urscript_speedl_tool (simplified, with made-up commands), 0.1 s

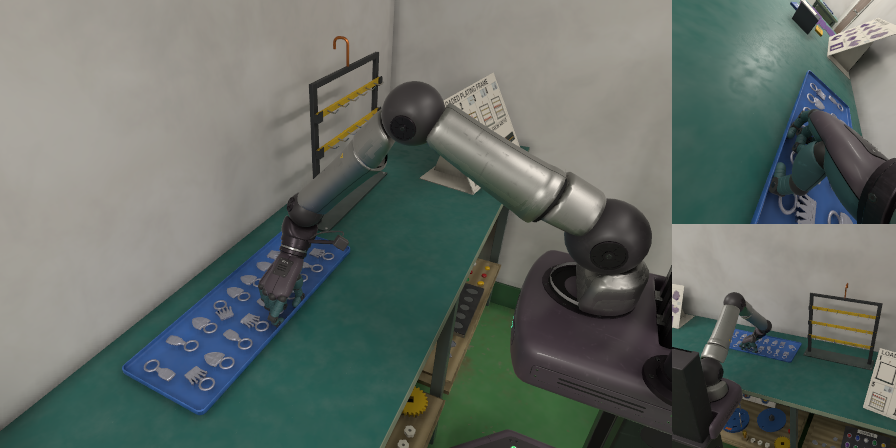R -113 714 754, 0 100 0, -48 0 -87, 26, tips 16 18 107, 16 76 107, 6 44 74, -10 40 66, -21 39 60. Base. Camera 1496, -1 54 84, 100 1 0

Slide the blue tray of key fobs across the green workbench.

speedl(in_tool([0.129, 0.007, -0.002, 0.00, 0.00, 0.00]), a=5)
rq_move(186)
set_thumb([0.000, 0.000, 0.000])
set_index([0.000, 0.000, 0.000])
set_middle([0.000, 0.000, 0.000])
set_ring([0.000, 0.000, 0.000])
set_little([0.000, 0.000, 0.000])
set_base([0.000, 0.000, 0.00])
